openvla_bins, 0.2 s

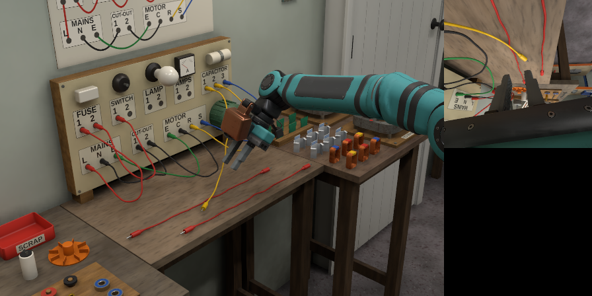R 24 37 1409, -55 83 7, 67 49 -56, 22. Base. Camera 723, -3 -91 -41

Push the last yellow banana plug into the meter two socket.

120 141 129 99 104 115 51 128 128 128
